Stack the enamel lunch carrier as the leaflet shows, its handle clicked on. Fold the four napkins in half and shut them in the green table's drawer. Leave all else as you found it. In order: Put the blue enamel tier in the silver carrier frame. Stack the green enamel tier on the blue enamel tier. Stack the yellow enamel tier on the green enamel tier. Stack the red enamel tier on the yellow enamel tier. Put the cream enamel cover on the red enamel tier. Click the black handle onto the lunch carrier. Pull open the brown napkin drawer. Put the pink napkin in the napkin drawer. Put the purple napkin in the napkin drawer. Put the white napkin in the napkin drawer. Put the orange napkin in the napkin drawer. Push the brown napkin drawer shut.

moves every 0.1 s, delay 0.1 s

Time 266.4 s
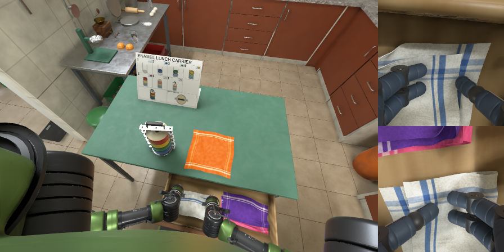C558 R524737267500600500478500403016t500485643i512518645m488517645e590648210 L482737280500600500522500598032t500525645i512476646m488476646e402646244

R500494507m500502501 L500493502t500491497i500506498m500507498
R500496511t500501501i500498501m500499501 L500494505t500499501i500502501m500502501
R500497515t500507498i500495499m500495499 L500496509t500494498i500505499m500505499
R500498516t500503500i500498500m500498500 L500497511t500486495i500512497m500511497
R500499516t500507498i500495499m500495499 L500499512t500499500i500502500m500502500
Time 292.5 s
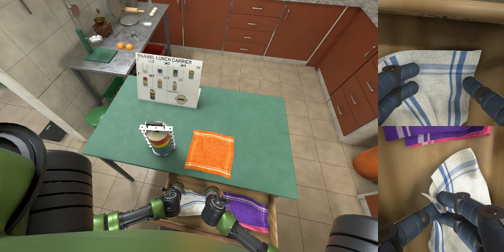C558 R525727276500600500478500403000t500494644i512504646m488502645e584649205 L483736283499600498523502597047t500533645i512468646m488468646e404647241

L500499503t500495500m500503500
L500499503t500485496i500511498m500511498
L500500502t500497500i500502500m500503500
Lt500487497i500511498m500511498
L500502501t500506502i500497501m500497501
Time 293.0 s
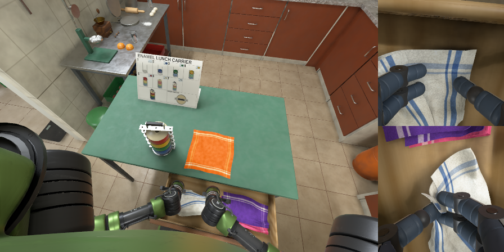C558 R525727276500600500478500403000t500494644i512504646m488502645e584649205 L483736284499600498523502597030t500523644i512476646m488476646e405647239

L500502501m500497501
L500503500
L500504500
L500505500
L500505500
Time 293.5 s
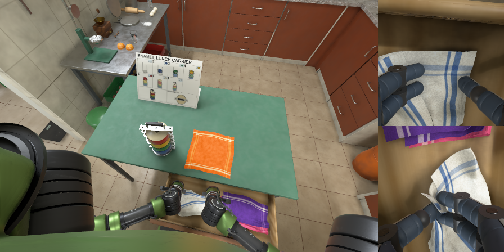C558 R525727276500600500478500403000t500494644i512504646m488502645e584649205 L483737284499600498523502597038t500528645i512473646m488473647e406647239

L500505500
L500505499
hold
L500503499
hold
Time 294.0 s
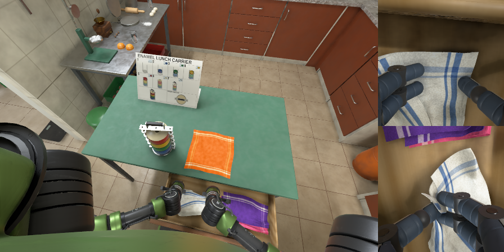C558 R525727276500600500478500403000t500494644i512504646m488502645e584649205 L483738284500600499522501597038t500528645i512473646m488473647e406647240

hold
Lt500497500i500504500m500504500
Lt500496500m500505500
Li500505500
Lt500496500i500505500m500505500
Lt500496500m500505500
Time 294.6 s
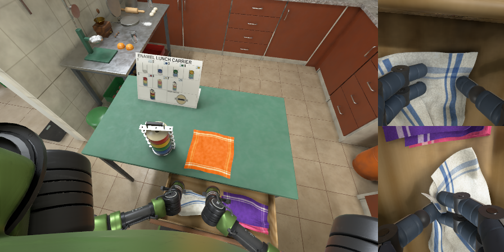C558 R525727276500600500478500403000t500494644i512504646m488502645e584649205 L484738284500600499523501597030t500525645i512478646m488477647e406647240

Li500504500m500505500
Lt500496500i500504500m500505500
Li500504500m500505500
Lt500497501i500504500m500505500
Lt500497501i500504500m500505500
